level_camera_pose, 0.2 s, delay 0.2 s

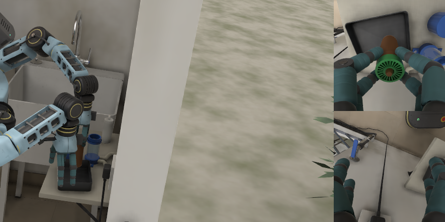R -178 867 1388, 0 100 0, -40 0 92, 112, tips 19 -66 131, 19 66 131, -19 66 131, -19 -66 131. L -164 909 1674, 0 100 1, -1 -1 100, 16, tips 19 16 131, 19 -16 131, -19 -16 130, -19 16 130. Base. Camera 1913, 7 40 91, 98 -17 0
R456717597500600500460500592112t500500500i500500500m500500500r500500500 L459727668500600501499499600016t500500500i500500500m500500500r500500500 B500500500

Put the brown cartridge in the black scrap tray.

L459737668500600500500500600001t499490496i500518493m500517493r500483493
